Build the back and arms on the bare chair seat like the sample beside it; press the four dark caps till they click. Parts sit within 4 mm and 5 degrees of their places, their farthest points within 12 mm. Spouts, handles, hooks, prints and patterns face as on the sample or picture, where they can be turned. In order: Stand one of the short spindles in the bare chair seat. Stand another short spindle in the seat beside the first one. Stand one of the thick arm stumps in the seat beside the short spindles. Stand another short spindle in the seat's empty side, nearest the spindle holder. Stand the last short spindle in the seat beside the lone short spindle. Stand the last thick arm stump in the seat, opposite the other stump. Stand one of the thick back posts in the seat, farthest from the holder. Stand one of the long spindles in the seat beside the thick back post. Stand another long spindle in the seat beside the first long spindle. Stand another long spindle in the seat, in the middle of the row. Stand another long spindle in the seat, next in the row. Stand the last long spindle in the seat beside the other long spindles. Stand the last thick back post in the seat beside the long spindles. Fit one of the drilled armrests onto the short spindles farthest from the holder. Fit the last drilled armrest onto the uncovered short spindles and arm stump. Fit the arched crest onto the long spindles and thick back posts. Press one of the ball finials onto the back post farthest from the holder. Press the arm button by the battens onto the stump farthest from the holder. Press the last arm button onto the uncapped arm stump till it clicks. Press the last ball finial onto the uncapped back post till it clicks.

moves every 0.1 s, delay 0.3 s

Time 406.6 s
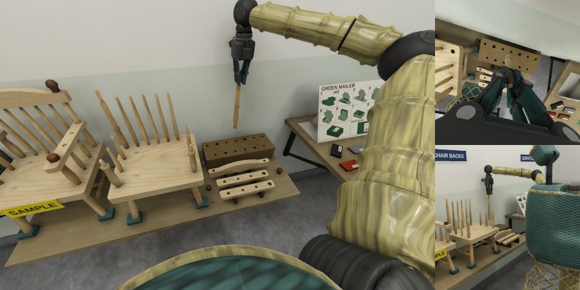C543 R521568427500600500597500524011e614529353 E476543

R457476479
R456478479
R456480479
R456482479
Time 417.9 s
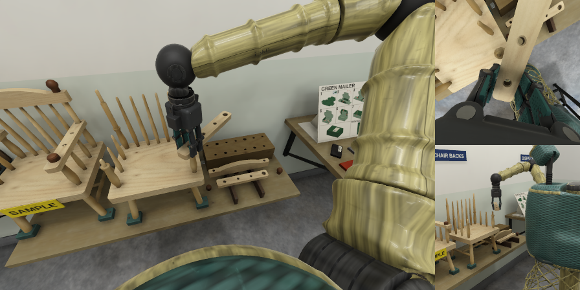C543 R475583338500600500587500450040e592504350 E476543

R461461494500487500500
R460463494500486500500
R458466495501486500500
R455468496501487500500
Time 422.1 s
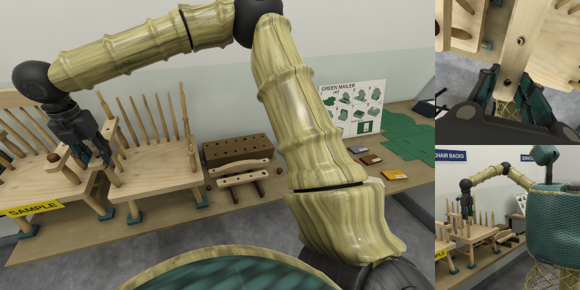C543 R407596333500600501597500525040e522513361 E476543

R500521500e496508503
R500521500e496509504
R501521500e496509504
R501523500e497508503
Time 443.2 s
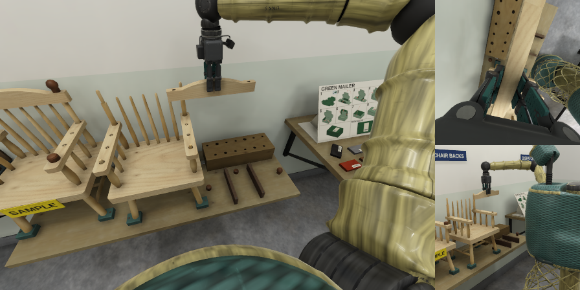C543 R491561397500600500524500403026e601506347 E476543

R454473498
R453475498
R452477497
R451479496
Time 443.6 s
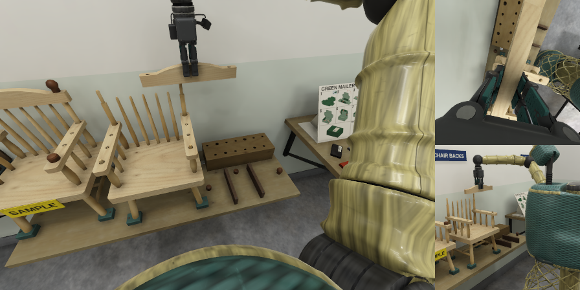C543 R471548397500600500524500403026e582498349 E476543

R449485495
R448492496
R451503496
R457516497
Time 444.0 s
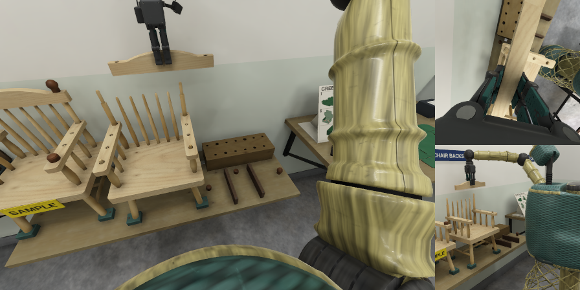C543 R449539395500600500524500403026e560493350 E476543

R470523498
R485523499
R495517499
R500510499
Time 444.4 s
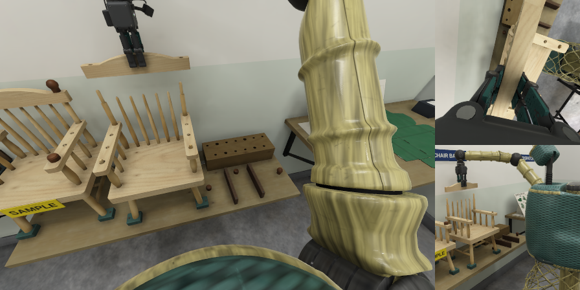C543 R431545394500600500524500403026e544495351 E476543

R500504500
R500501500
hold
hold
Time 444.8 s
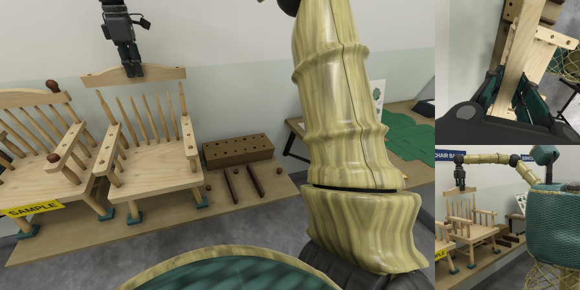C543 R429551394500600500524500403026e543496353 E476543

hold
hold
R500503499
R501508499499500500500
R501511500
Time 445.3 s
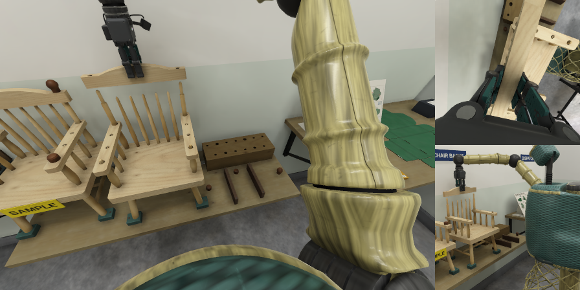C543 R429551394500600500524500403026e543497353 E476543

R500511500
R499512499
R500513499
R499517500
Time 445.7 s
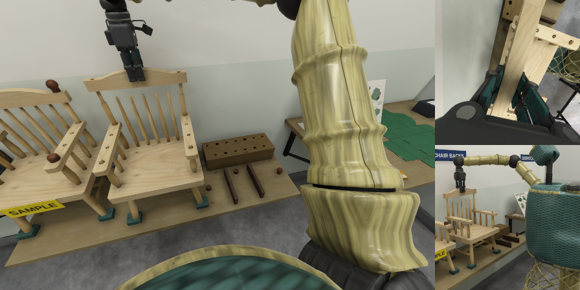C543 R429555394499600499524499403026e544498354 E476543

R499518500
R500517500
R499516500
R499517500
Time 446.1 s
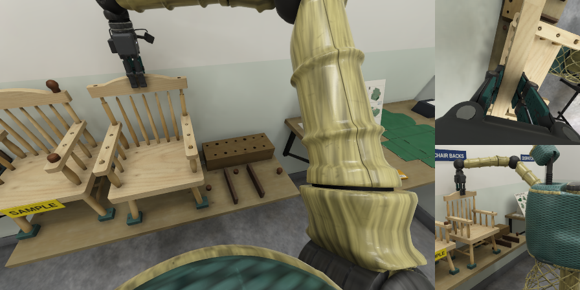C543 R429561394499600499524499403025e544500356 E476543

R500518501
R500520501
R499524501
R500524502
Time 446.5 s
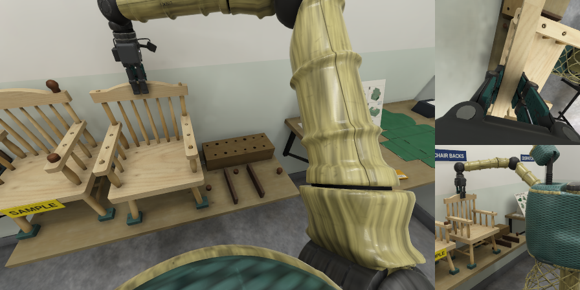C543 R429566394499600500524500403026e543502357 E476543

hold
R500522502
hold
R500518501
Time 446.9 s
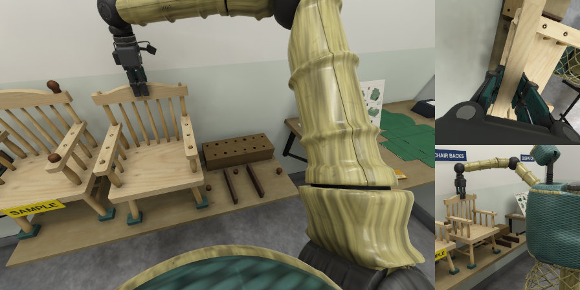C543 R429568395499600500524500403026e543503358 E476543

R500510501
R500502500499500499520
R500500500
hold
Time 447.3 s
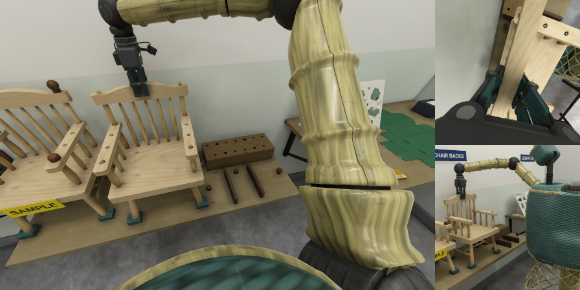C543 R429568394499600500524500403026e544503358 E476543

hold
R500497499
R500489500e498493495
R500478500
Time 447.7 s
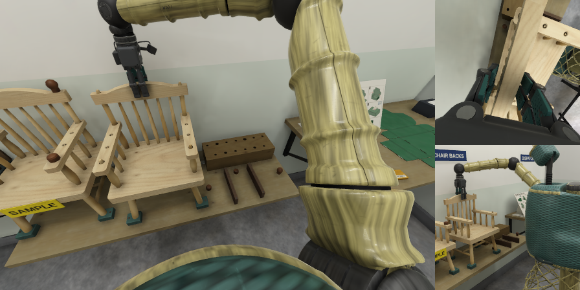C543 R429568394499600499524499403046e544502357 E476543

R502466499
R507460499
R520464500
R535472500
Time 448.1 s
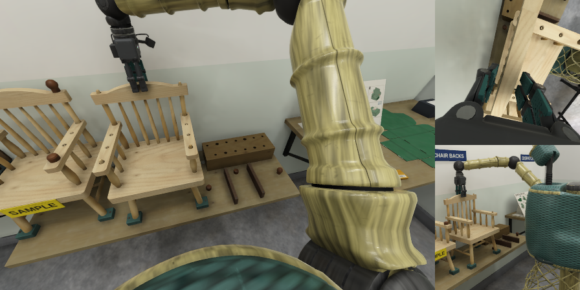C543 R430559394499600499524499403046e544499355 E476543

R547483500
R551494500
R552505500
R551512499
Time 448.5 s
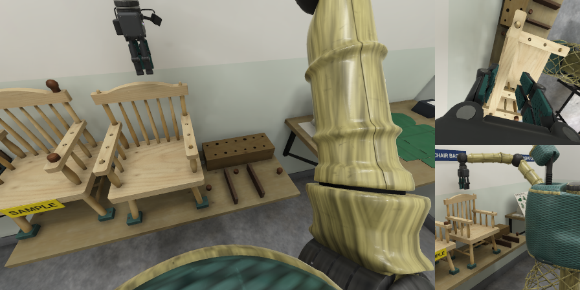C543 R443546394499600500524500403046e556495352 E476543

R550517499
R549522500
R547526500
R545528500
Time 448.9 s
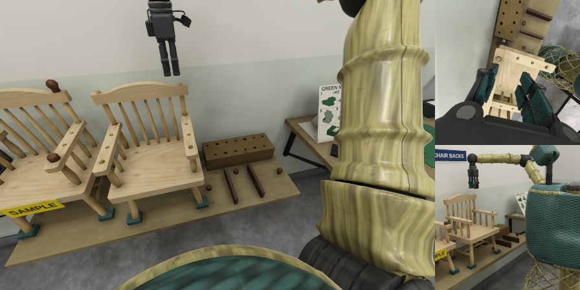C543 R466550394499600500524500403046e579498350 E476543

R544529499
R542530499
R541533499
R540534499
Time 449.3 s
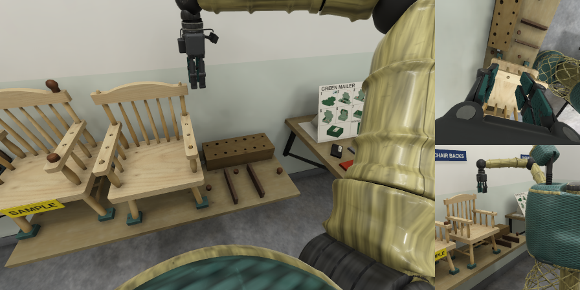C543 R487563394499600500524500403046e599506348 E476543

R540534500
R540534500
R539535499
R538536499
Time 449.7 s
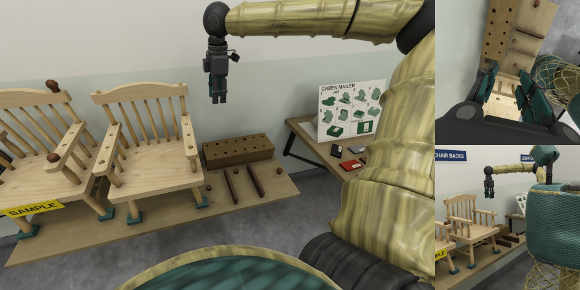C543 R505578394499600500524500403046e616517345 E476543

R538536499
R538536499
R538536499
R538537499
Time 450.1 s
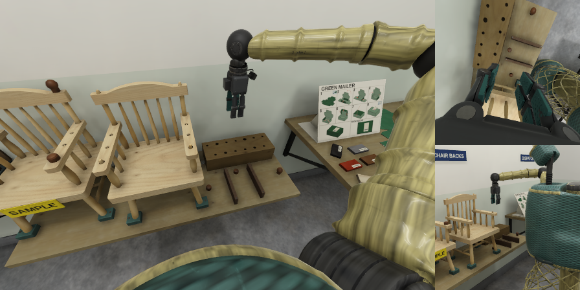C543 R523594394499600500524500403046e631529341 E476543

R537537499
R537536500
R537536499
R538537499
